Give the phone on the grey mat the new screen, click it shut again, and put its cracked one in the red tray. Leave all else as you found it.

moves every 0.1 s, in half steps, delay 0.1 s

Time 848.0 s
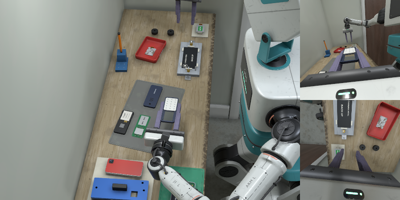C548 R530838665499600500402499521050e601789667 L509827538518500598598500482047e542808415

R579518548500488498500
R555528533e558496485
R529534518502496500500e535490490
R510522508e511498495
hold
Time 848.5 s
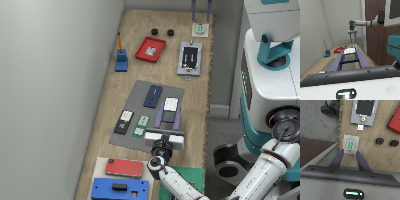C548 R546845674500600500401500513050e619791663 L509827538518500598598500482047e542809414

R500500500
hold
R500504500500500498475
R500516500
R502528498
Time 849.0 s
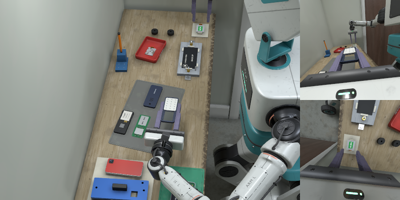C548 R546846674500600500401500513050e619791663 L509827538518500598598500482047e542808415

R502528500500502500500
R500522500
hold
hold
R500500500
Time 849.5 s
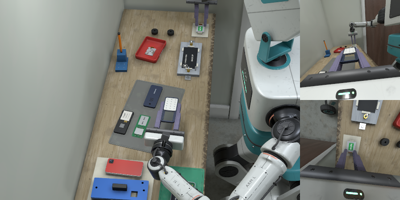C548 R546851674501600500401501514025e619791663 L509827538518500598598500482047e542808415

R500500500500500500486
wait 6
R500500500500500500497
hold
hold
R500482500
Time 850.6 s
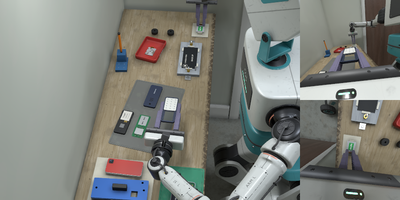C548 R546851674501600500401501514013e619791663 L509827538518500598598500482047e542808415

R500460498
R498438490
R493428477e487486507
R486444450e483476508
R478470423e479480507 Le498498500
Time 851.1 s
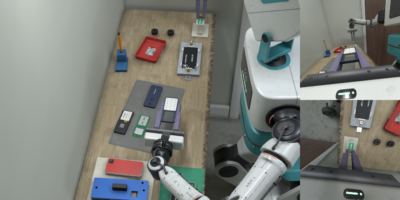C548 R545837670500600500401500514013e617789664 L509827538518500598598500482047e542808415

R474488405e471490509
R472498398e461500511
R472498396498502500500e451500511
R472500396
R470498396
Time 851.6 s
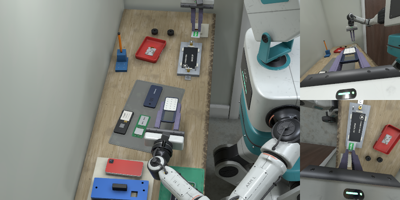C548 R537835641500600501401500515013e604786667 L509827538518500598598500482047e542808415

R470496396
R472492396
R472486396498502500500
R472480398e394490483
R473474400e392480476
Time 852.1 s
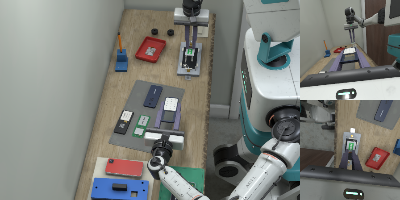C548 R530832616500600500401500516013e584786667 L509827538518500598598500482047e542808415

R473470401e389476464
R471468402e389480454
R471468402498502500500e392478443
R473468400e404470438
R472470398e416452431
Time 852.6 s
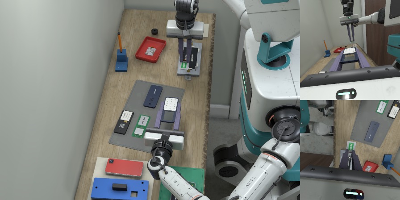C548 R523824589501600500401501517013e553780656 L509827538518500598598500482047e542808415

R473474400e426454427
R473478400e430464420
R472486398498502500500e435474414
R472492396e443478411
R470498396e450482409
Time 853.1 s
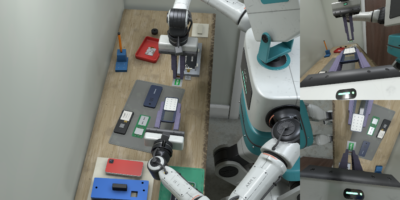C548 R515818561501600500402501518013e532770634 L509827538518500598598500482047e542808415

R470500396
R472502398
R474504405
R478506421
R485516450
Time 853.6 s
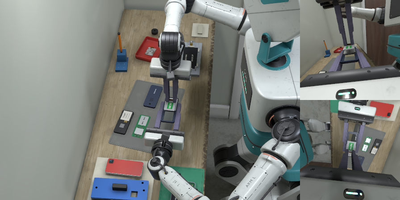C548 R508818534501600500402501518013e521766608 L509827538518500598598500482047e542808415

R493524477
R496516493
hold
R500500500
hold
hold
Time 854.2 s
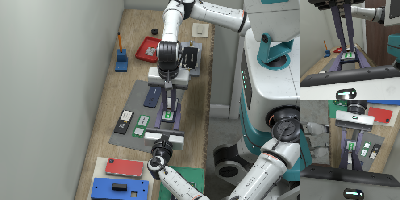C548 R507822529500600500402500518013e519767602 L509827538518500598598500482047e542808415

R500502502505500503500
R501502504509498504500
R500502502509496504500
R498504500505498503500
R499504496
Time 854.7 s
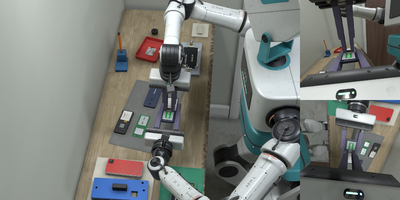C548 R507822529498600505401497516013e519766600 L509827538518500598598500482047e542808415

R499502494
R499504496495500503500
R502506500491500504500
R504504501492500502500
R506502501
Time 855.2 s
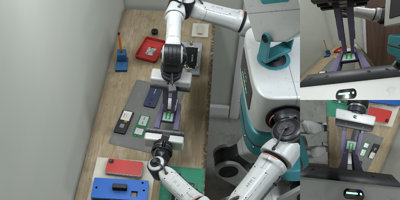C548 R507823529496600501401495516013e519767601 L509827538518500598598500482047e542808414

R504502499499500494500
R502502500498500492500
R498502500499500494500
R498500500499500496507
hold
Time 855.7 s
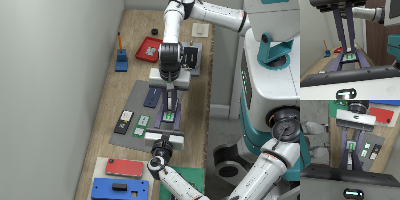C548 R507823529500600499401500516013e519768602 L509827538518500598598500482047e542808415

hold
hold
hold
hold
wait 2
R498480500
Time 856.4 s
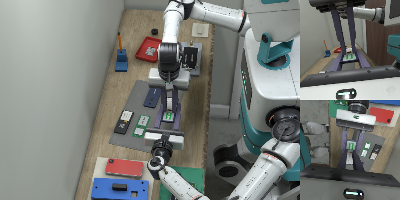C548 R507823529500600499401500516020e519768602 L509827538518500598598500482047e542808415

R494464501500500500530
R478468501500504502500
R455482502500508500500
R427494504500510500500
R409504504500514500500
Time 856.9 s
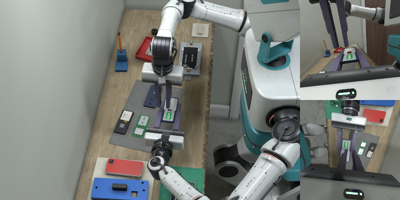C548 R500817529500600499402500520031e520766601 L509827538518500598598500482047e542808415

R409520504500514502500
R419540504500512502500
R443566503500508502500
R467588501
R487600499500502502500
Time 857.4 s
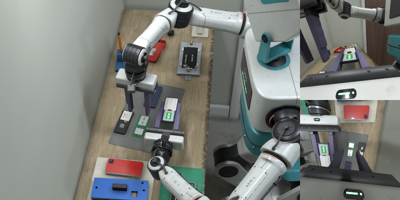C548 R480828530501600500405501530050e518771594 L509827538518500598598500482047e542808415

R496600499
R500582500
R500556500
R500528500
R500508500
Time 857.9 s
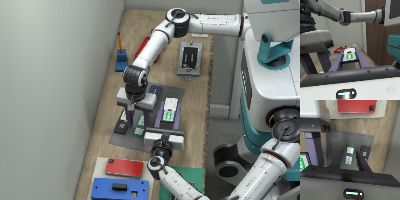C548 R479849530500600500405500530050e516782595 L509827538518500598598500482047e542808415

hold
hold
R500512498500500500491
R500522498
R500524500
R500516500500498500500
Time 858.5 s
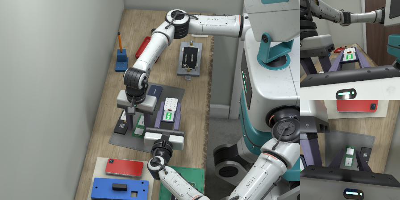C548 R479852530500600500405500530050e516784595 L509827538518500598598500482047e542808415

R500508500
hold
hold
R500500500500500500485
hold
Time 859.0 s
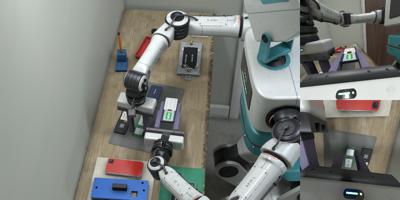C548 R479854530500600500404500530041e516785595 L509827538518500598598500482047e542808415

hold
hold
R500500500500500500496
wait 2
R500482500
R500458500
R500430500
R500408500
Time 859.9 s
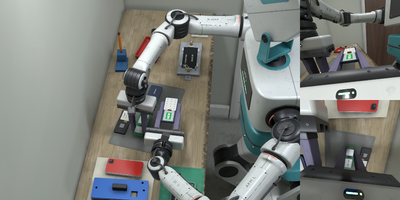C548 R479850530500600500404500530029e516783595 L509827538518500598598500482047e542808415

R500396500
R506396499
R521408495500498498500
R540426489500496500500
R568454482500492500500
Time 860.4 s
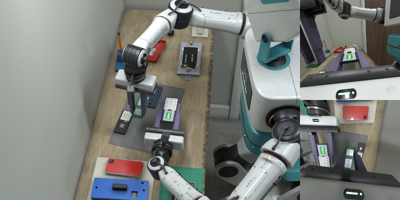C548 R481824529500600500404500529029e518770594 L509827538518500598598500482047e542808415

R587480478500488500500
R591496477500488498500e504488509
R583504479500488498500e503490503
R556514485
R529522491500496498500
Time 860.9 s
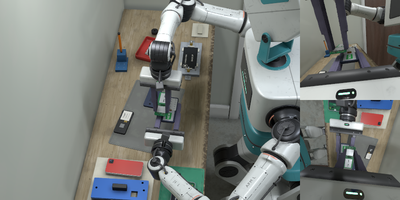C548 R502818524499600500402499519029e519765596 L509827538518500598598500482047e542808415

R512518497
hold
hold
hold
R498504500500502502500
R496506501503502503500
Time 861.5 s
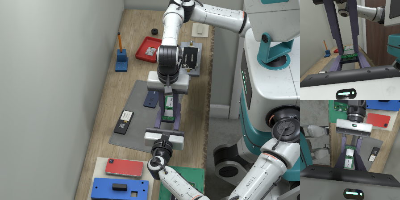C548 R506821523500600500402500518029e519766596 L509827538518500598598500482047e542808415

R497508503503502503500
R498508500503500503500
R500506500
R500504498500500502500
R502502498
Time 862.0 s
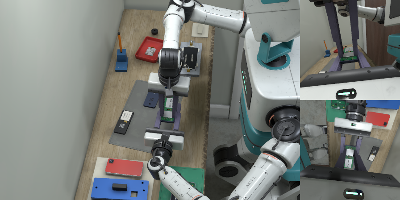C548 R506823523497600502402497519029e519766595 L509827538518500598598500482047e542808415

R503502495
R503502495497500497500
R502502498496500493500
R498502500
R498500502500500498513
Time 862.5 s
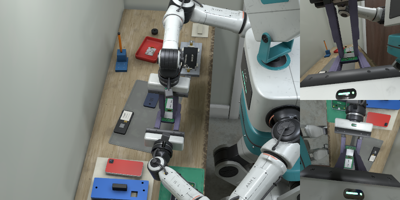C548 R506823523499600501402499519029e519767596 L509827538518500598598500482047e542808414

hold
hold
hold
hold
hold
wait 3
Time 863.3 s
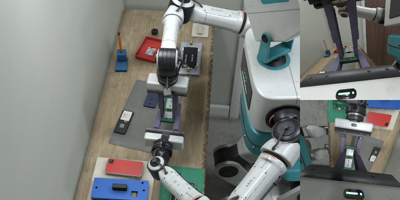C548 R506823523500600500402500519040e519767596 L509827538518500598598500482047e542808415

hold
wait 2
R500482500
R496464501500500500519
R483466506
R464480514500502500500
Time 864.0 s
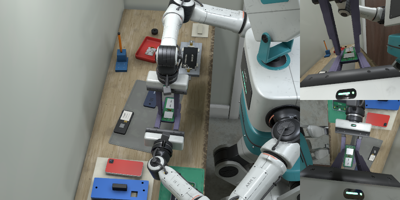C548 R505819523500600500402500519042e519766596 L509827538518500598598500482047e542808415

R441494528500506500500
R422500536500508500500
R410502539500508500500
R408504539500506500500
R410504539500506502500
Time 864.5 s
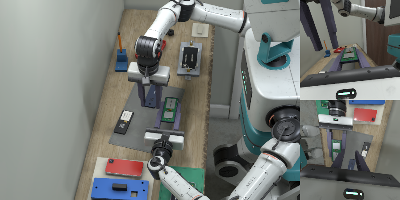C548 R489817530501600500403501524042e519766597 L509827538518500598598500482047e542808415

R412508539500508502500
R422526534500508502500
R438546526
R461570517500502502500
R481586506
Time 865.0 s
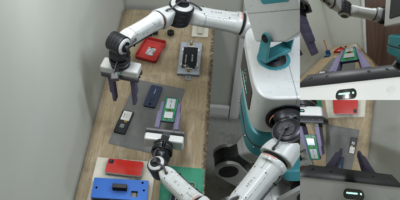C548 R466824540501600500404501530061e517772593 L509827538518500598598500482047e542808415

R492596502
R498592500
R500574500
R500552500
R500526500
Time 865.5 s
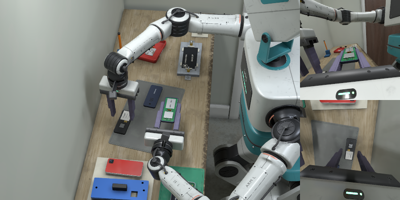C548 R465846541501600500405501530061e516782595 L509827538518500598598500482047e542808415

hold
hold
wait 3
R500498500
hold
hold
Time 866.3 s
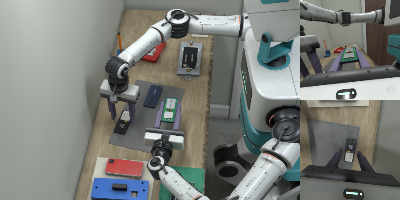C548 R465849541500600500405500530061e516783596 L509827538518500598598500482047e542808415

hold
R500512500500500502495
R500524498
R500526500
R500518500
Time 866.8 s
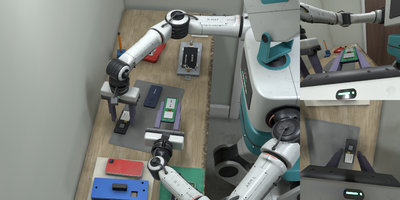C548 R465852541499600500405499530061e516784596 L509827538518500598598500482047e542808415

R500510500
hold
hold
R500500500500500500481
hold
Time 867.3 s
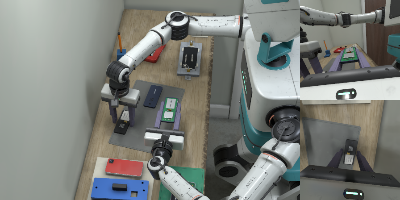C548 R465854541499600500405499530047e516786596 L509827538518500598598500482047e542808415

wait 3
R500500500500500500490
hold
hold
R500484500
R500462500
R500436500
R500416500
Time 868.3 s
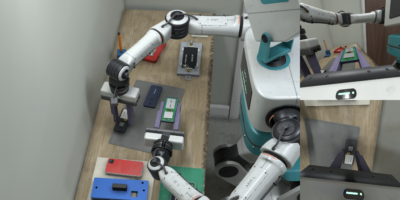C548 R465850541499600500405499530045e516784596 L509827538518500598598500482047e542808415

R502404500
R504402499
R513408495
R527420492
R550442486500496500500
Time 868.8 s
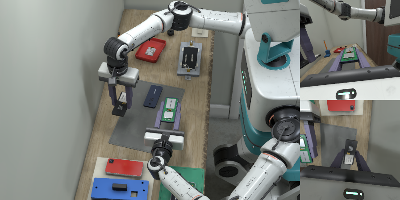C548 R466826540499600500405499530045e517772594 L509827538518500598598500482047e542808415

R572466482500494498500
R587486476500492498500
R595498474502492498500
R596504472502492498500
R594504472500492498500e505490513
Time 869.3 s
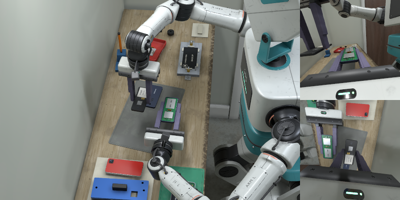C548 R488817534499600501403499524045e519767601 L509827538518500598598500482047e542808415

R589504476500492498500e504490509
R575506479500494498500
R550514485
R525522492500498498500
R510516498
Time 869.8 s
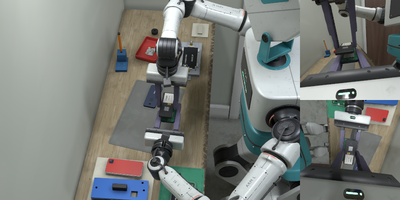C548 R506819529499600501402499519045e520765602 L509827538518500598598500482047e542808415

hold
hold
R498502500
R496506501498500498500
R498508500
R498508500
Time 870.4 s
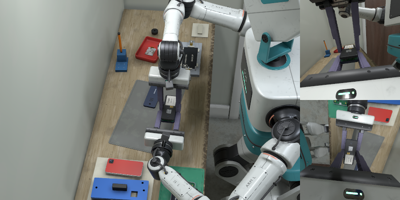C548 R507822529500600500402500518045e519767602 L509827538518500598598500482047e542808415

R500510500
R500512500
R500522500
R500534500
R500542500
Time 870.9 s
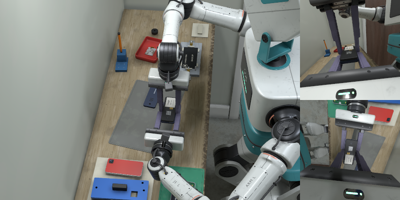C548 R507824529500600499402500518045e519768603 L509828538518501598598500482047e542808415

R500544502500500500500
R500542502
hold
hold
hold
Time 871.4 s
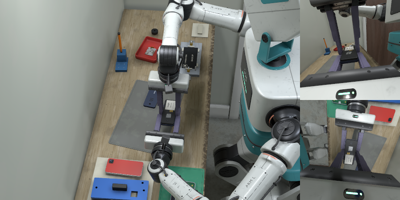C548 R507827529500600498402500518045e519770603 L509831538517502598598500483047e542809415

R501516504
R501498504
R500488502502500500500
R500484500
R500490500
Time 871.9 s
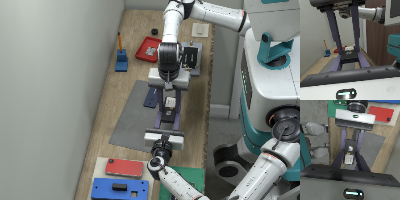C548 R507823529500600500402500518045e519768603 L509827538518500598598500482047e542808415

hold
hold
hold
R500502498
R498504498500500500512
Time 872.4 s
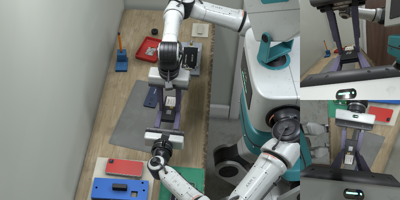C548 R507823529500600500402500518045e519768602 L509826538518500598598500482047e542808414

hold
hold
R500500500
R502498500
R500480502
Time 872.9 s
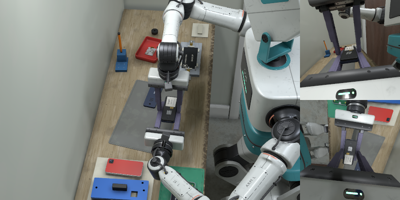C548 R507823529500600500402500518057e519768602 L509827538518500598598500482047e542808415

R499464504500500500507
R496466517
R490478535500502500500
R479490562500506500500
R472498582500508500500e522494569
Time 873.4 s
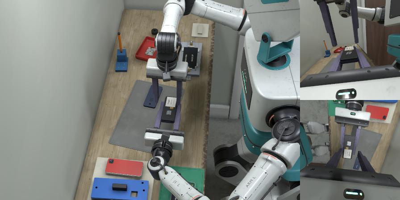C548 R505816535500600500402500519064e520765605 L509827538518500598598500482047e542808415

R470504593500508500500e530486575
R470502595500508500500e531496573
R468504595502508500500e528510568
R468510593502506500500e526518560
R474526582502506500500e525522554
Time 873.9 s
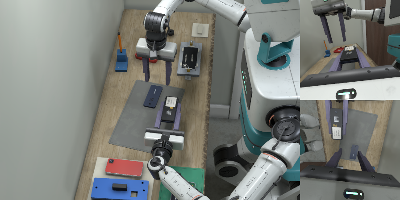C548 R497817560500600500404500527064e528765625 L509827538518500598598500482047e542808414

R478546565
R487570540500504500500
R494588520
R497596507
R498594500
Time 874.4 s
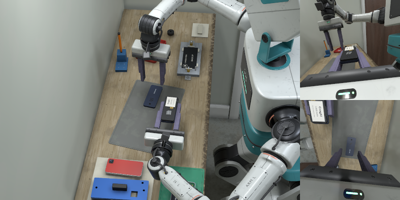C548 R493834572501600499405501530064e532774635 L509827538518500598598500482047e542808415

R500576500
R502554500500500502500
R500526500
R500508500
hold
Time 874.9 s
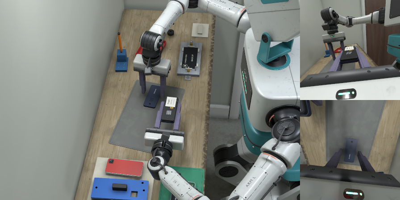C548 R492849572500600500405500530064e531782637 L509827538518500598598500482047e542808415

hold
R498512500500500500495
R498522502502500500500
R498522502
R498516500
hold
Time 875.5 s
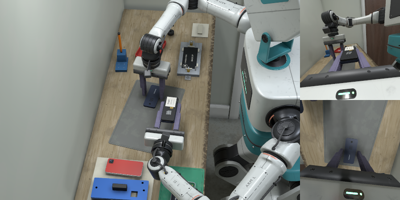C548 R492853573500600501405500530059e531784636 L509827538518500598598500482047e542808415

hold
R502500500500500500481
hold
R500500500
hold
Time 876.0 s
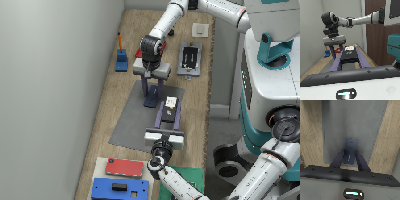C548 R492854573500600501405500530047e531784636 L509827538518500598598500482047e542808415

R500500500500500500492
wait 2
R500484500e500486498
R500462500
R500434500
R500414500
R500402498
